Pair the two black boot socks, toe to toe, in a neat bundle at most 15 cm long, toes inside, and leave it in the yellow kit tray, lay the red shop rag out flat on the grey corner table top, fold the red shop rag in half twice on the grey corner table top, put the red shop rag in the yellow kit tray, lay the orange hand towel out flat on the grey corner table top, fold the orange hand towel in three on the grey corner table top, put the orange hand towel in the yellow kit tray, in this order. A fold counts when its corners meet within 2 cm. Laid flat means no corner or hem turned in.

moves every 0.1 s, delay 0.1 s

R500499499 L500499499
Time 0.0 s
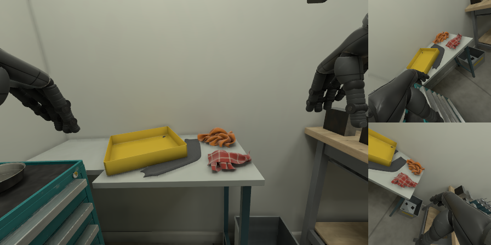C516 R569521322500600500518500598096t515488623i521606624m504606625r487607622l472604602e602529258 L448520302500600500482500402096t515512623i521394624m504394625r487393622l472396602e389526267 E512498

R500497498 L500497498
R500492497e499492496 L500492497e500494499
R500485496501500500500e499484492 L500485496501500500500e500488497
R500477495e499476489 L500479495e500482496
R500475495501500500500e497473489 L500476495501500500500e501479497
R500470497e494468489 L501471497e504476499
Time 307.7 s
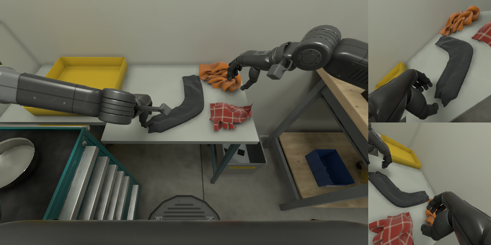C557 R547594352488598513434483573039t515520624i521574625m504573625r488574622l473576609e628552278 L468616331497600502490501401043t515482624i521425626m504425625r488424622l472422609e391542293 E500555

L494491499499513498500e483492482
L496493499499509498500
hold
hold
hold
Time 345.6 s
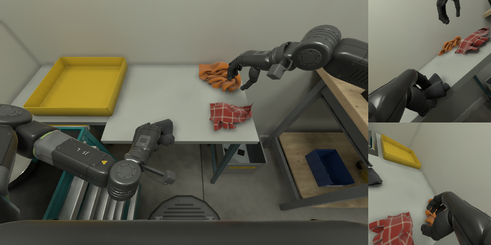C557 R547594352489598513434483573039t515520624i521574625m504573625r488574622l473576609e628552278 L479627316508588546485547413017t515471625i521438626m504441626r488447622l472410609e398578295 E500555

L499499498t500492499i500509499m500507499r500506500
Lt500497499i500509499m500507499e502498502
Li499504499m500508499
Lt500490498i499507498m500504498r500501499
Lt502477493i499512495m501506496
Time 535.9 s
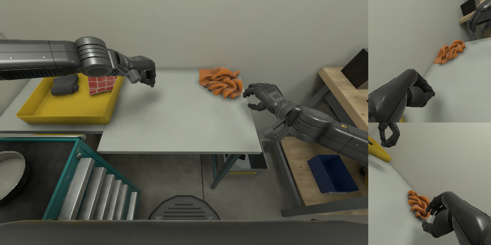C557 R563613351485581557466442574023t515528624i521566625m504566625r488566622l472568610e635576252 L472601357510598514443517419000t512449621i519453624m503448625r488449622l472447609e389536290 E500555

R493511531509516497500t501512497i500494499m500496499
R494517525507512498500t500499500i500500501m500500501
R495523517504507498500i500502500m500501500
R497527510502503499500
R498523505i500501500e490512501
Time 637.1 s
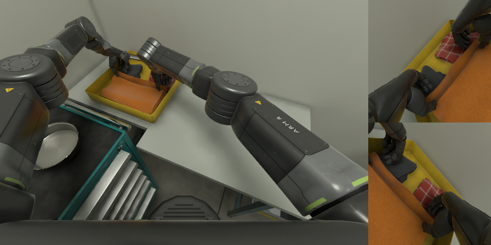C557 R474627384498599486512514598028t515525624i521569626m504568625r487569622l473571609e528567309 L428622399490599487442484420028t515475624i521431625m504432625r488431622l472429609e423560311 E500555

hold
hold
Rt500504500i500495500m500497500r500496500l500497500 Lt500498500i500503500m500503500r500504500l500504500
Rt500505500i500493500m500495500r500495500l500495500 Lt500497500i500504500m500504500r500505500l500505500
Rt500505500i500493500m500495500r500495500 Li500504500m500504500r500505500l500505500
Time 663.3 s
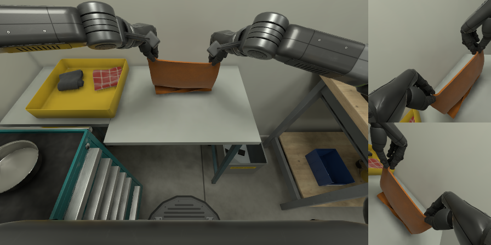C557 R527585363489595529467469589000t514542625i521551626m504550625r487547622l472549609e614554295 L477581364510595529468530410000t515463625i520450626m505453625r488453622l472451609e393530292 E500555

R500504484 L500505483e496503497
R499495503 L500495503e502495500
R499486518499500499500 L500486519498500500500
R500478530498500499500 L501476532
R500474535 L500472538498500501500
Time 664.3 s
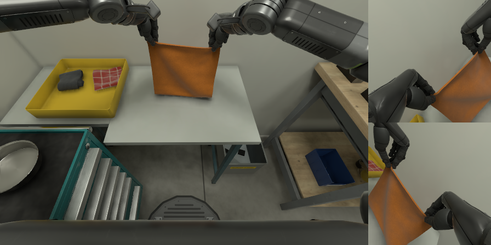C557 R526576379490596525466473590000t514542625i521551626m504550625r487547622l472549609e605548302 L477571381509596526468527409000t515463625i520450626m505453625r488453622l472451609e402525297 E500555

R500506544 L499507548e527515521
R500512541502500500500 L499514545501500499500e527518520
R500519538 L500521541502500499500
R500526534503500500500 L500527536503500499500
R500531531503500501500 L500531532504500499500
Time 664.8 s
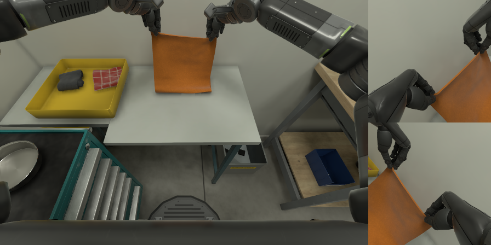C557 R526580399490596526466472590000t514542625i521551626m504550625r487547622l472549609e594550308 L476576403510596526468527409000t515463625i520450626m505453625r488453622l472451609e415531306 E500555

R500535525504500501500e482518507 L499536525
R500538521e483518505 L499538519503500499500
R500539516503500501500 L500538513503500499500
R500538512503501501500 L500535509503499499500
R500530508 L500527506
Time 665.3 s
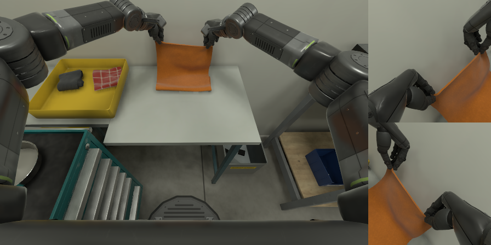C557 R526596412488595529466468589000t514542625i521551626m504550625r487547622l472549609e585558311 L476593415511595530468532411000t515463625i520450626m505453625r488453622l472451609e423544311 E500555

R501519505502500500500 L500518503502500500500
R500509502 L499509500
L500503498
R500499499
hold
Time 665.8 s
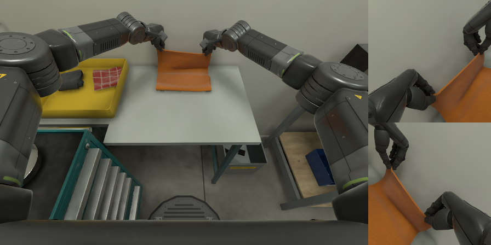C557 R526606415488594532467466588000t514542625i521551626m504550625r487547622l472549609e582564312 L476601417511594532468534411000t515463625i520450626m505453625r488453622l472451609e425550312 E500555

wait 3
R500498498 L500498498
R500493494 L500493495
R500487490 L500487492e496488499
R501476483499500500500 L501476486499500500500
R501468476498500500500 L501468481498500501500
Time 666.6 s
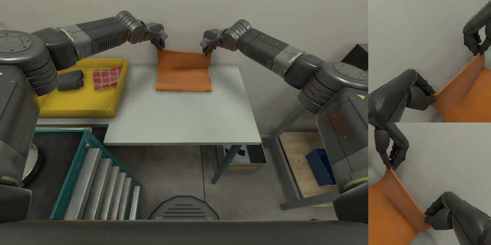C557 R526604414488594532467466588000t514542625i521551626m504550625r487547622l472549609e584563311 L476599416512594532468534411000t515463625i520450626m505453625r488453622l472451609e424548312 E500555

R502463470498500499500e523480493 L501463475498500501500
R501464466498500499500e523479492 L501464471498500501500
R500469462498500499500 L501469464498500501500
R500475458 L500474458
R500481454498500499500 L500480452498500500500
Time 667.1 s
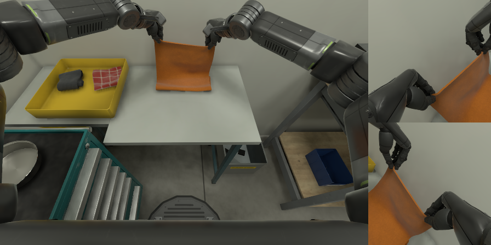C557 R527589400489595530467468589000t514542625i521551626m504550625r487547622l472549609e595555307 L477584405510595529468531411000t515463625i520450626m505453625r488453622l472451609e415536307 E500555

R500485452 L500484448e472482480
R500490451 L500489446e474485480
R500496451 L500495446
R500505452 L500506447
R500513453e519505485 L500514449
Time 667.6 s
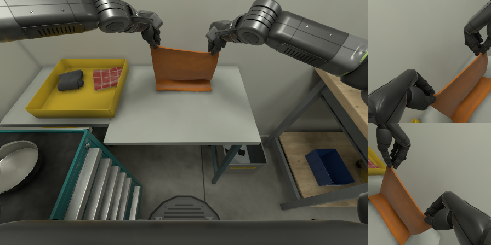C557 R527583379490595529467470589000t514542625i521551626m504550625r487547622l472549609e607553301 L477578382510595529468530410000t515463625i520450626m505453625r488453622l472451609e402528298 E500555

R500518455e516508486 L500520451500500500500
R500519459500500501500e515509486 L501521455
R500515468 L501516465
R500509480 L500509478
R499498498 L500497497
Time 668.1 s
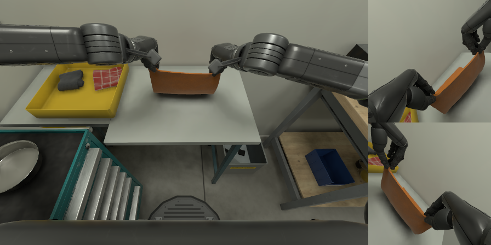C557 R527590359489595529467469589000t514542625i521551626m504550625r487547622l472549609e615557294 L477586361510595529469531410000t515463625i520450626m505453625r488453622l472451609e393533293 E500555

R500488513499499499500 L500488514
R500478525 L500478528498500501500e512484505
R500474532498500499500 L500472535e515481506
R499473536498500499500 L500470539498500501500e518482508
R500476537 L500474540e519488510
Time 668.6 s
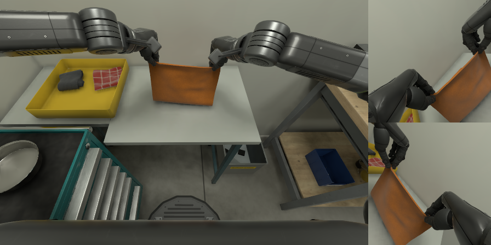C557 R527585365490596527466471590000t514542625i521551626m504550625r487547622l472549609e612554297 L477580367509596527468529410000t515463625i520450626m505453625r488453622l472451609e396528294 E500555

R500484538 L500482542e521494513
R500492540500500500500 L500491545500500500500e523501516
R500499542 L500500547e526507519
R500505543 L499505547
R500512541502500500500 L499513544502500500500
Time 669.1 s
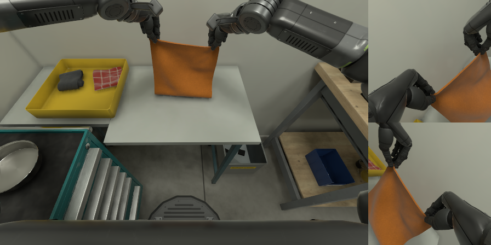C557 R527579384490596525466473590000t514542625i521551626m504550625r487547622l472549609e603550303 L477573388509596525468527409000t515463625i520450626m505453625r488453622l472451609e406526301 E500555

R500518537 L499519541503500499500
R500524533503500501500 L499527536503500499500
R500529530503500501500e481514509 L499530531503500499500
R500535526504500501500 L499534525503500499500
R501537523 L500535519503500499500e517525510
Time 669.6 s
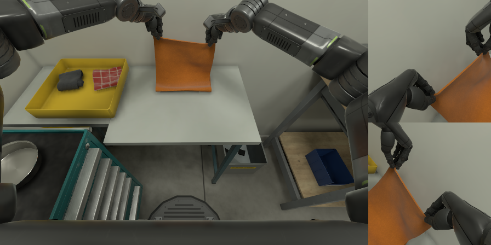C557 R527589404489595528466470589000t514542625i521551626m504550625r487547622l472549609e591556309 L477584409510596528468530410000t515463625i520450626m505453625r488453622l472451609e419539310 E500555

R501538519503501501500 L500535514503499499500e515522508
R500535516 L500532511503499500500e513520505
R500528511502500501500 L499525507502500500500e509518503
R500519508502500500500 L500517504502500500500
R500509503 L500507501
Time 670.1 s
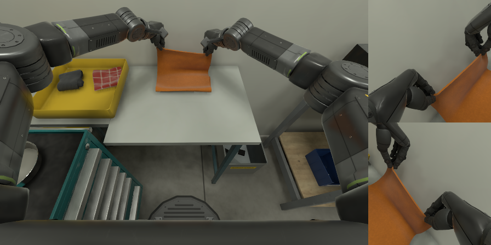C557 R527605412488594531467467589000t514542625i521551626m504550625r487547622l472549609e585563311 L477599415511594531468533411000t515463625i520450626m505453625r488453622l472451609e424547312 E500555

L500503499
hold
hold
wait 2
R500499499
hold
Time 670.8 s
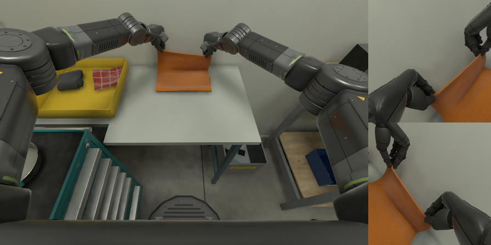C557 R527607413488594532467466588000t514542625i521551626m504550625r487547622l472549609e584564311 L477601416511594532469534411000t515463625i520450626m505453625r488453622l472451609e424548312 E500555

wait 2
R500499496 L500500494
R500498493 L500503489
R500499487 L500507480499500500500
R501500482 L501511473
R501505476 L501514467
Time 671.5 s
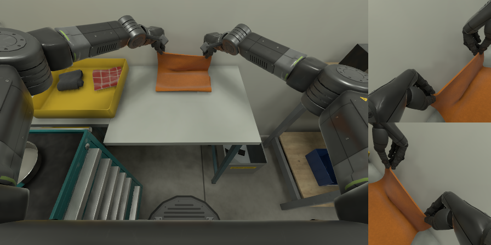C557 R527607411488594532467466588000t514542625i521551626m504550625r487547622l472549609e586565310 L477603413511594532469534411000t515463625i520450626m505453625r488453622l472451609e422548311 E500555

R501508472 L501517465501500499500
R500513470502500501500 L501518466502500499500
R500516470503500502500 L500520467503500499500
R500520473504500502500 L500521471504500499500
R500522477503499501500 L500522475504500499500e485524490
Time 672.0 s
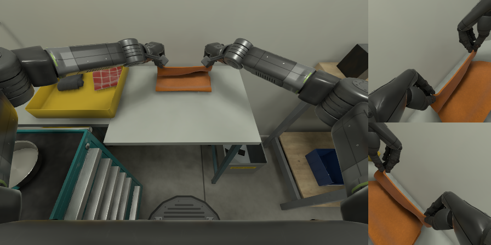C557 R527612399487593534468464587000t514542625i521551626m504550625r487547622l472549609e596570305 L477611398512593534469536412000t515463625i520450626m505453625r488453622l472451609e409554307 E500555

R500522481503499501500 L500523480503501499500
R500521485503500501500 L500523484503501499500
R500520489e503515492 L499523488502500499500
R499518493502500501500e500512495 L500520492502500499500
R500513496 L500514496
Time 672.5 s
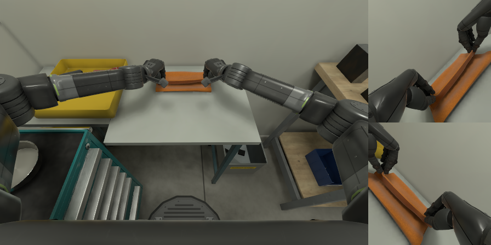C557 R527623392486591538468459586000t514542625i521551626m504550625r487547622l472549609e600580299 L477622389513591539469541414000t515463625i520450626m505453625r488453622l472451609e404565302 E500555

R500509498 L500510498
R500503499 L500504499
hold
hold
hold
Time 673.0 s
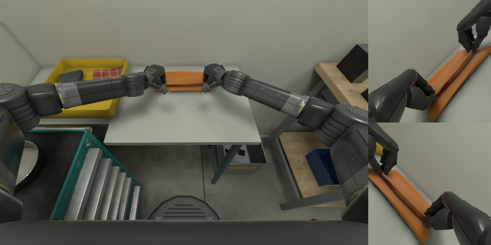C557 R527627391485591539468458585000t514542625i521551626m504550625r487547622l472549609e600582298 L477627389514591539469542414000t515463625i520450626m505453625r488453622l472451609e404569301 E500555

hold
hold
L500499500
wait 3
Rt503520492i499488495m501496498r500502500l500502500 Lt503478492i500512495m500503498r500498500l500498500
Rt502506497i500500499m500505500r500510501l500506501 Lt501491496i501500499m499493500r499490501l499493501
Rt501490499i500513500m500511500r499515500l499516501 Lt500506499i500488501m500487500r500485500l499482501
Rt500484500i499516500m500516500r500515500l499518500 Lt500512500i499488499m500484500r500485500l500480500
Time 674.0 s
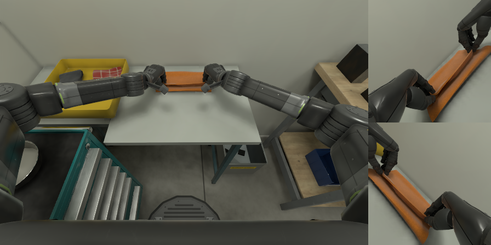C557 R527627391485591539468458585000t514542624i522553626m504553625r487553622l472553610e600582298 L477627389514591539469542414000t515462624i522447626m504448625r487447622l472447610e404569301 E500555

Rt501482500i499516499m501514500r501510499l500512500 Lt500515500i499483499m500487500r501491499l501486499
Rt500489500i500509499m500509500r501508500l501507499 Lt500509500i500490499m500490500r500492500
Rt500497500i500503500m500503500l501504499 Lt500503500i500495500m500495500r500495500
Ri500499500r500503500
hold
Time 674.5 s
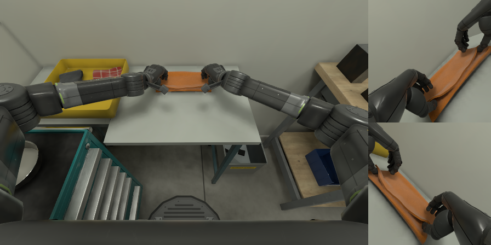C557 R527627391485591539468458585030t515524624i521570625m504569625r488568622l472570609e600582298 L477627389514591539469542414029t515476624i521431625m504432625r487432622l472429609e404569301 E500555

Ri500499500 Lt500499500
R500499499
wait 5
R500499497498501499500 L500499497498499500500
R501499495495502498500 L499499495495497501500
R501499492491504497500 L499499492491496503500
R502500489488505496500 L498500489488495504500
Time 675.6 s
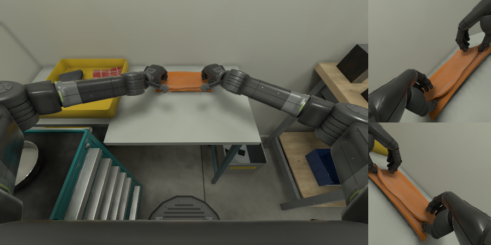C557 R528627390487593536469462587028t515525624i521568625m504569625r488569622l472571609e600581299 L477627388512592536471538412028t515475624i521431625m504431625r487431622l472429609e404568302 E500555

R503501484488505496500 L497500484488495504500e504479506
R505500480490504497500 L495500480490496503500
R506496479496503499500 L495496479496497502500
R506490480501501500500 L494490480501499500500
R507482484505499501500 L494481484505501499500
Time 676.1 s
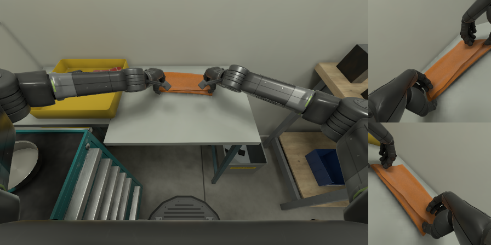C557 R530627382493597523474476593028t515526624i521568625m504569625r488569622l472571609e601577299 L475627379506597523476524406028t515475624i521431625m504431625r487431622l472429609e404561303 E500555

R510476489506497501500 L489476489506503499500
R517474492502493500500 L482475494502507500500
R525477494497489499500e524472490 L475478496497512501500e480470486
R531480495493486497500e524465490 L469481497493515503500
R532484495492485497500 L468483497492515503500
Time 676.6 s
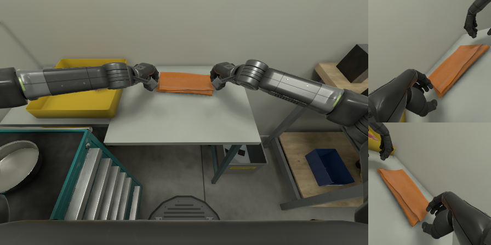C557 R539616377491597523462475589028t515526624i521568625m504569625r488569622l473571609e613569293 L466617375509597523463525411028t515475624i521431625m504431625r487431622l472429609e393551296 E500555

R525487495493488497500 L474486498493512503500
R518490496495491498500 L482489499495508502500
R509494497497495499500 L491494499497504501500
hold
hold
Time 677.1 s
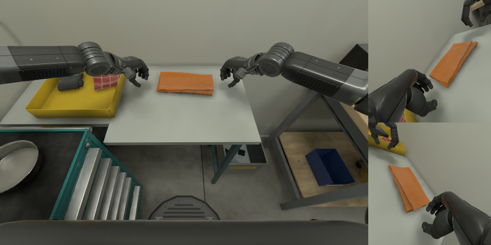C557 R547613376491598515450482585028t515526624i521568625m504569625r488569622l472571609e617562291 L458612375508598515452518414028t515475624i521431625m504431625r487431622l472429609e391542293 E500555

hold
R496499501499503500500t500497500i500503500m500503500r500503500l500503500 L503500501t500504500i500497500m500497500r500496500l500496500
R491501503499505500500t500491500i500509500m500508500r500509500l500508500 L506501504499500500500t500506500i500494500m500494500r500494500l500494500
R484503507498510500500t500486500i500514500m500513500r500514500l501511500 L511503510498500500500
R478505510497513500500t500486500i500514500m500513500r500512500l500513500 L515505514498500500500
R474505512497516500500m500509500r500509500 L519506517498500500500
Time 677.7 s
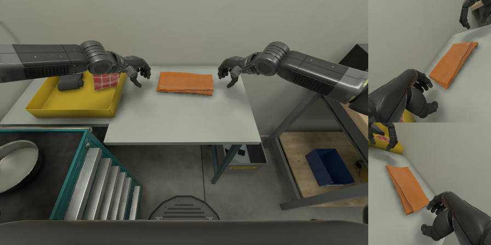C557 R544613377492599514455484588044t515518624i521577625m504576625r488577622l473579609e614563294 L460613377508599514452516414038t515480624i521427625m504426625r487426622l472424609e394542296 E500555

R472506513496517500500e468505524 L520506518497499500500e527502519
R472506512496518500500i500501500e466503524 L520506519497499500500e528503519
R474507512496517500500e465503522 L519506518e527506517
R477509510497515500500 L516509515498500500500
R482511508498511500500 L512510511
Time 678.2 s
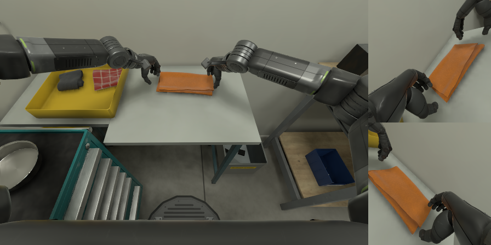C557 R531617383495599509481490598062t515508624i521585625m504585625r488586622l472587609e600565304 L469617385508599509452512413040t515480624i521426625m504425625r487425622l472424609e405543304 E500555

R490514504499507500500 L507515505
R496516501 L504515502
R499513499 L501513500
R500509499 L501509499
R500504499
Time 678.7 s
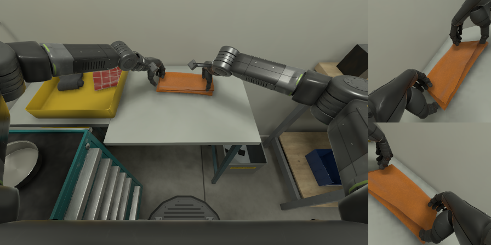C557 R526624385495600507492492599062t515508624i521585625m504585625r488586622l472587609e592569307 L472624389508599508452511413040t515480624i521426625m504425625r487425622l472424609e411549307 E500555

hold
hold
hold
R500500499 L500500499
R500502499 L500502499
R500506500 L500505499
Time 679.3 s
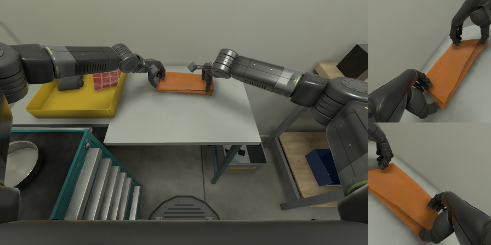C557 R526625385496600507492492599062t515508624i521585625m504585625r488586622l472587609e592570307 L472625389508599508452511413040t515480624i521426625m504425625r487425622l472424609e411549307 E500555

R500508501 L500508498
R500509501 L500509498
R500509500 L500509498
R500508500 L500507499
R501505500 L500505499
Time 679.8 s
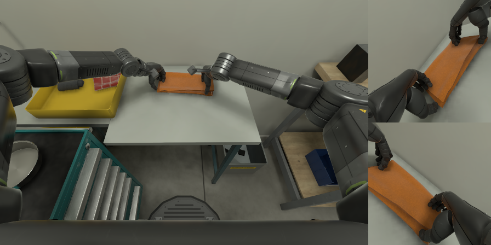C557 R526630386496600507492492599062t515509624i521585625m504585625r488586622l472587609e591572307 L472629389509599508452511413040t515480624i521426625m504425625r487425622l472424609e412552308 E500555

R501502500
hold
Lm500500501
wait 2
R500502498501499500500t499506500i500495500m500495500r500495500l500494500 L500500501499496500500t500507500i500494500m500494500r500494500l500494500e506495503
R500502496501497500500 L500500502499492501500t500510500i500491500m500491500r500493500l500493500
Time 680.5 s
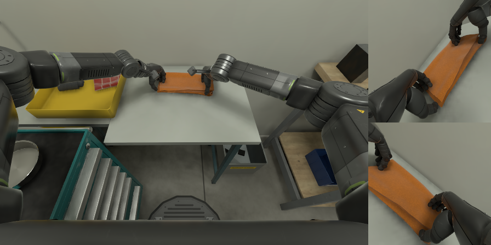C557 R526630387495600507492492599062t515508624i521585625m504585625r488586622l472587609e591572307 L472630389509599508452511413040t515480624i521425625m504426625r487425622l472423609e412553308 E500555

R500502495501496500500i500495500m500495500r500495500l500495500 L500500503499490501500i500491500m499491500
R501501495501495500500t500505500i500496500m500496500r500496500l500498500 L500499503499490501500t500503500i500493500m499493500
R500502495501495500500t500507500i500496500m500498500r500494500l500496500 L499499503498491500500t500499500
R500502495501496500500t501516498i500492499m500496499e504497499 L499499503499491501500
Rt501522496i500488498m500494499r500495500l500496500e502497500 L499500502499494501500i500499500m500500501
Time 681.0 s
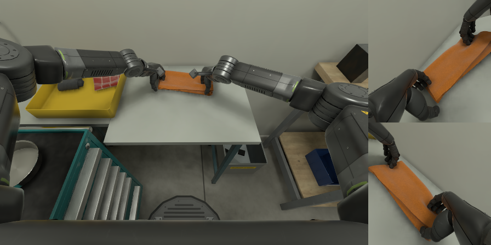C557 R526630385495599509485490598048t516516624i521579625m504579625r488578622l472579609e593572306 L472630391507600507466509406058t515488624i521416625m504414625r487419622l472417609e415550309 E500555

R500501498500499500500t500516497m500494499r500495500l500496500 Li500500501m500502500
Rt500505499i500494499m500495500r500494500l500494500 L499500500500499500500i500501500m500503500
Rt499497501i500497500m500496500r500494500l500494500 Li500501500m500503500
Rt499495502m500497501r500495500l500495500 Li500501500m500504500
Rt499495502i500499501r500496500l500497500 Li499501500
